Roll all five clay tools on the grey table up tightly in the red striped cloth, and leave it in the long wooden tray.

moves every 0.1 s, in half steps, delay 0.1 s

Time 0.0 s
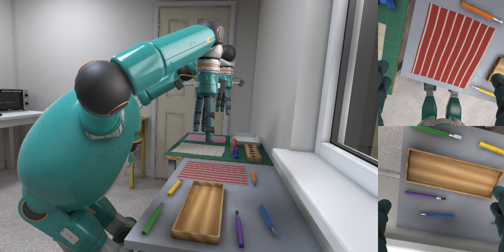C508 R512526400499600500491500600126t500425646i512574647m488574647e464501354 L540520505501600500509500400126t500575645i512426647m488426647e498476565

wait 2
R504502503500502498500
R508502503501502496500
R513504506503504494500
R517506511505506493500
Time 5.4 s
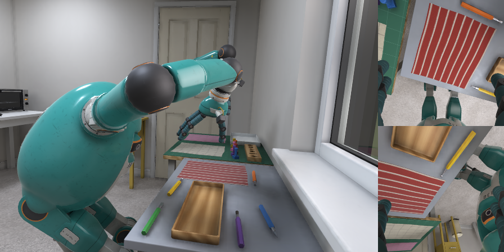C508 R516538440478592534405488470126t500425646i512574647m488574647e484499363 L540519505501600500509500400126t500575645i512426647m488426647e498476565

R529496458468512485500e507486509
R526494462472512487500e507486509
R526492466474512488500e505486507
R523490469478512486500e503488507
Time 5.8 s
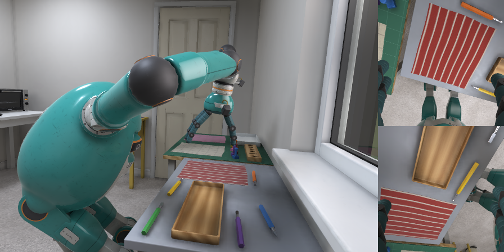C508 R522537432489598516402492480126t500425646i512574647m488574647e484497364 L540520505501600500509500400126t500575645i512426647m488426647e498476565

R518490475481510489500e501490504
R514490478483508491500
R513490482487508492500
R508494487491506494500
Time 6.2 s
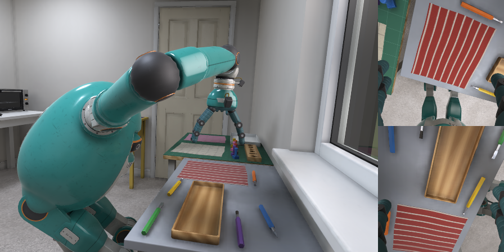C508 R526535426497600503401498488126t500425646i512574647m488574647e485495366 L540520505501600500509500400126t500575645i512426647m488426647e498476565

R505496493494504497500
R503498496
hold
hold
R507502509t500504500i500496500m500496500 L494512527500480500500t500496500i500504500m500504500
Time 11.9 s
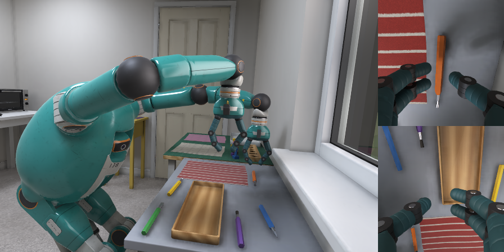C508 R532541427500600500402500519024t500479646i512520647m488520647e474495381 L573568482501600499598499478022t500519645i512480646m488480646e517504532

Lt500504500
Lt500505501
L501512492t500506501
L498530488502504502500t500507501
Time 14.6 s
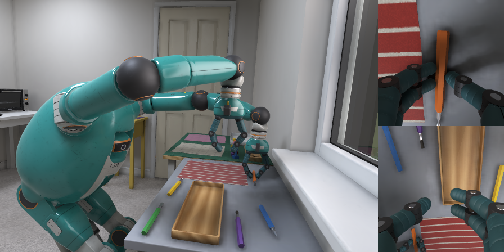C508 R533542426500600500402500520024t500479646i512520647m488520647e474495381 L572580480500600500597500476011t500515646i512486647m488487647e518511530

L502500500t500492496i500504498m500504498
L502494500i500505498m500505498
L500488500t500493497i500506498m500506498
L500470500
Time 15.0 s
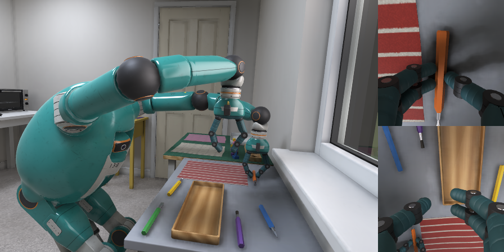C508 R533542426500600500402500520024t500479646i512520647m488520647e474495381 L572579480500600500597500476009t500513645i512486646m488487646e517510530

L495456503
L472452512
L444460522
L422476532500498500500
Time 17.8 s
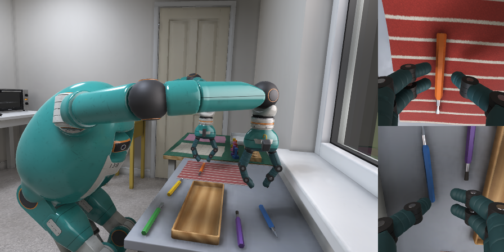C508 R554562404502600500400502507024t500479646i512520647m488520647e480506384 L522570502500600500598500480025t500522645i512480646m488480646e509489572

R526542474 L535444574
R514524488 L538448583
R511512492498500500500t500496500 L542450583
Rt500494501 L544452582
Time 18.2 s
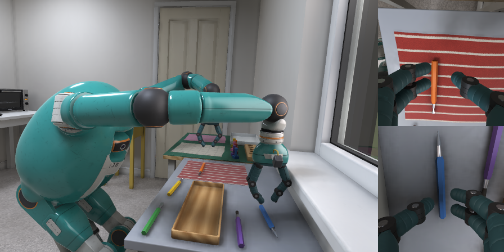C508 R558568400504600499400504504020t500483645i512520647m488520647e482511386 L528557518500600499598500480025t500522645i512479646m488479646e501486585

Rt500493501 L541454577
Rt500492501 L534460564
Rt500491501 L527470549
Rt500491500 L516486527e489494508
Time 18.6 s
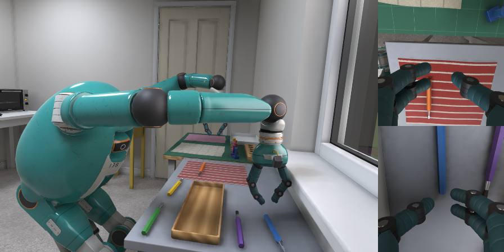C508 R558569400506600499400506503020t500483645i512520647m488520647e482511385 L536548534500600499598500480025t500522645i512479646m488479646e494488595

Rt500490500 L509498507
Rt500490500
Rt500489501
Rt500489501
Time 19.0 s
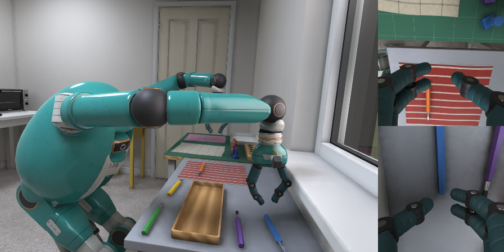C508 R558569400506600499400506503022t500481645i512520647m488520647e481511385 L537546536500600500598500480025t500522645i512479646m488479646e492487596

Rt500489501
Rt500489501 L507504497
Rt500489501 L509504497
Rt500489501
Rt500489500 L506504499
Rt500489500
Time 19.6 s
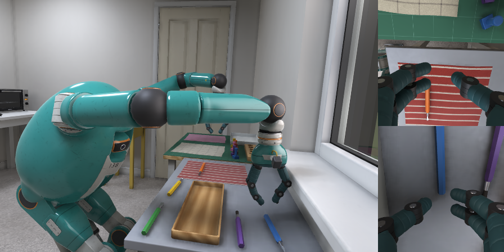C508 R557569400506600499400506503024t500479646i512520647m488520647e481511385 L538547536500600500598500480025t500522645i512479646m488479646e493487596

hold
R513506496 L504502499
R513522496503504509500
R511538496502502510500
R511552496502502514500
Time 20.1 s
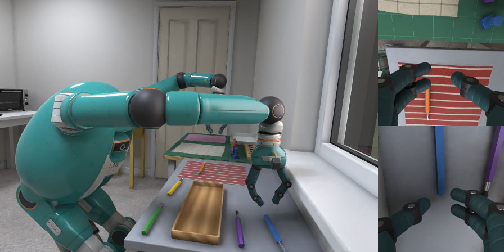C508 R557571400506600499400506504026t500477645i512520647m488520647e481512384 L537547536500600500598500480025t500522645i512479646m488479646e493487596

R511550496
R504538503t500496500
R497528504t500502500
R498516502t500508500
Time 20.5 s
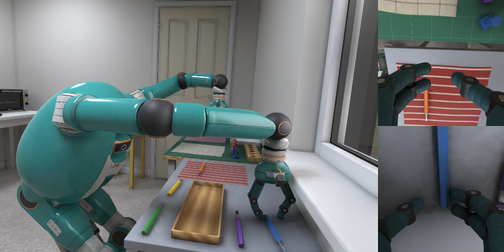C508 R559580399501600500400501504034t500469646i512520647m488520647e484517388 L538547536500600500598500480025t500522645i512479646m488479646e493487596

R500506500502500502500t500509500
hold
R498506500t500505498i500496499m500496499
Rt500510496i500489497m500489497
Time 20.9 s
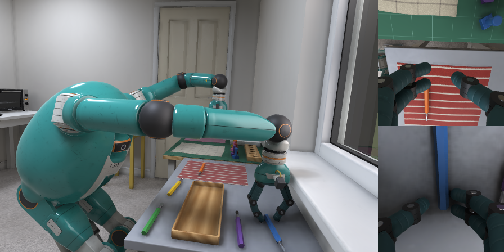C508 R559581399500600500400500504025t500477645i512520646m488520646e485518389 L538547536500600500598500480025t500522645i512479646m488479646e493487596

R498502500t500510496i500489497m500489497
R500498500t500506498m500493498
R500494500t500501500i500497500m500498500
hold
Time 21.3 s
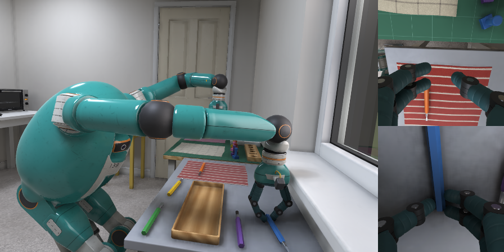C508 R558581399500600500400500504010t500484643i512512644m488511644e485518389 L538547536500600500598500480025t500522645i512479646m488479646e493487596

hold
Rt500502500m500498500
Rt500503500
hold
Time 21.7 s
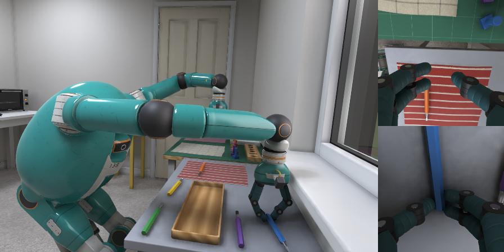C508 R558581399500600500400500504010t500484643i512511645m488511645e484518389 L538547536500600500598500480025t500522645i512479646m488479646e493487596

Ri500497499
R500498500t500501500i500498500m500499500
R500494500
R500486500t500502500
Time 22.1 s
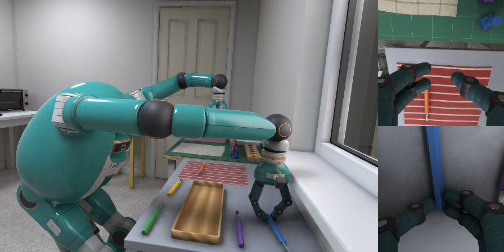C508 R558580399500600500400500504011t500484644i512511646m488511645e484517389 L538547536500600500598500480025t500522645i512479646m488479646e493487596

R500468500m500498500
R496452510i500497499
R488452541500502500500t500503499
R478466574i500498500m500497499
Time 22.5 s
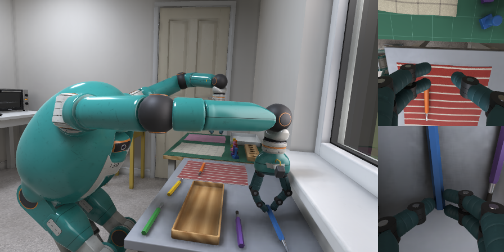C508 R557572403500600500400500505009t500484644i512510645m488511646e484513388 L538547536500600500598500480025t500522645i512479646m488479646e493487596

R472482599500504500500t500502499m500498499
R468496614500506500500t500501500m500498500e508482513
R467500620500506502500e512486524
R465500620500506502500
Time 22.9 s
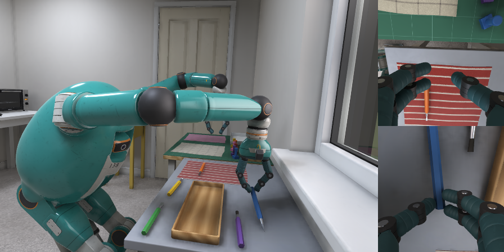C508 R551569423500600500400500508008t500484644i512509646m488511646e484510389 L538547536500600500598500480025t500522645i512479646m488479646e493487596

R465502622500506500500
R467500620500506500500i500499500
R467502620500506500500m500498499
R467500620500506500500
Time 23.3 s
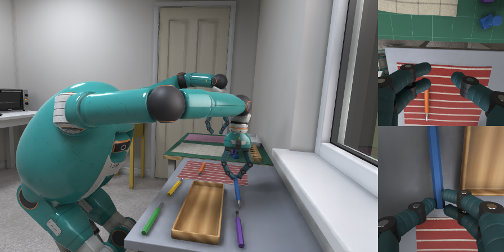C508 R544570449500600499401500512008t500484645i512509646m488511646e488509397 L538547536500600500598500480025t500522645i512479646m488479646e493487596

R467500620502506500500
R467502618502506500500t500502500
R467502620500506500500
R467502618500504500500i500499500m500498500
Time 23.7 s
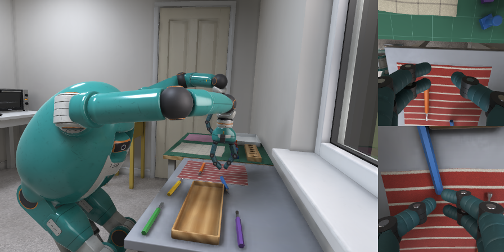C508 R535570479500600500401500517006t500486645i512508646m488509646e494509416 L538547536500600500598500480025t500522645i512479646m488479646e493487596

R468510610500504500500t500502500i500498500m500497500
R473520593500504500500t500503501i500497501m500497501
R485536554i500497501m500497501
R495546519t500503501m500497501
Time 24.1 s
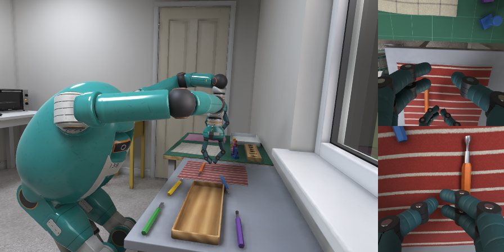C508 R529573498500600499402500519001t500488645i512506646m488507646e496510430 L538547536500600500598500480025t500522645i512479646m488479646e493487596

R500540500t500505500i500498500
R500518500t500505500
R500504500t500502499i500498499m500498499
R500500500t500504498i500496498m500496498
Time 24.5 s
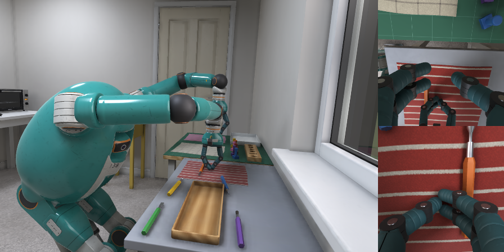C508 R529579498500600500402500520000t500493646i512504647m488504647e496514432 L538547536500600500598500480025t500522645i512479646m488479646e493487596

Rt500507496i500494497m500494497
R500490500t500505497i500496498m500496498
R500472502t500497500i500504500m500504500
R500456502t500488501i500514501m500514501
R500452500t500485501i500517501m500517501
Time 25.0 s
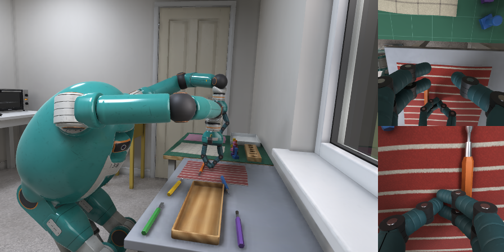C508 R529577498500600500402500519000t500493644i512503645m488503646e496513432 L538547536500600500598500480025t500522645i512479646m488479646e493487596

R500460500t500488501
hold
R500494500
hold
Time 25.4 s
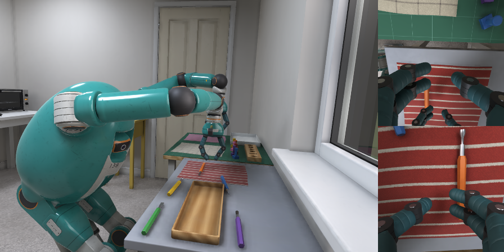C508 R529569498500600500402500519024t500479645i512520647m488520647e496509432 L538547536500600500598500480025t500522645i512479646m488479646e493487596

R500500500
R501500492500498500500
R504502472500496500500
R510502449500492500500
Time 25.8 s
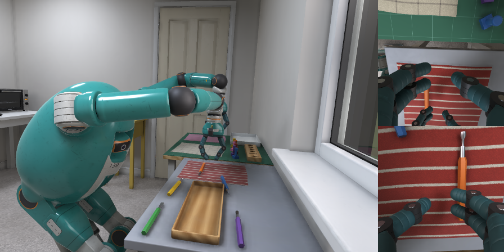C508 R530569496500600500402500518025t500478646i512520647m488520647e496509429 L538547536500600500598500480025t500522645i512479646m488479646e493487596

R515500429500488500500
R518500414500484500500
R519502402500482500500
R520502400500482500500
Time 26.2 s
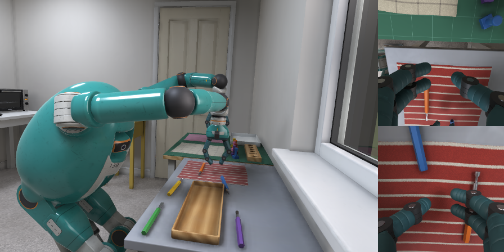C508 R533569481500600500400500509025t500478646i512520647m488520647e495509419 L538547536500600500598500480025t500522645i512479646m488479646e493487596

R519502406500484502500
R514506421500488502500
R511516445500492500500
R507518469
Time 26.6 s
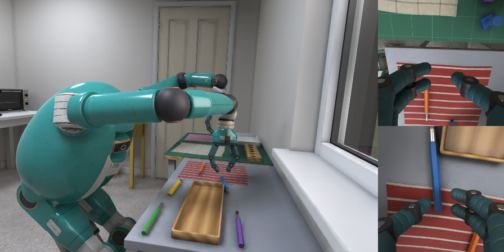C508 R537571461500600500400500498025t500478646i512520647m488520647e491511402 L538547536500600500598500480025t500522645i512479646m488479646e493487596

R502510488
hold
hold
hold
R505520497
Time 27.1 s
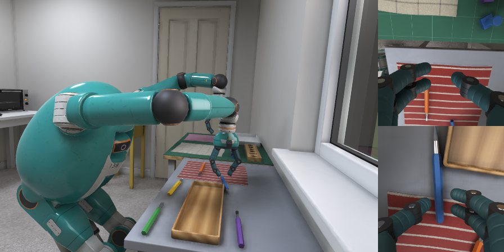C508 R537572460500600500400500497025t500478646i512520647m488520647e490511401 L538547536500600500598500480025t500522645i512479646m488479646e493487596

R509538493500502500500
R507544493
R504536499
R500524500
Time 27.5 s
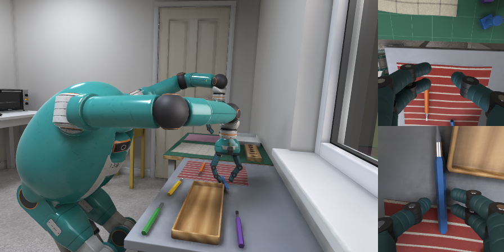C508 R539579459500600500400500498025t500478646i512520647m488520647e491516401 L538547536500600500598500480025t500522645i512479646m488479646e493487596

hold
hold
Rm500501500
R500504498t500504500i500496500m500496500
R500502498t500505500i500495500
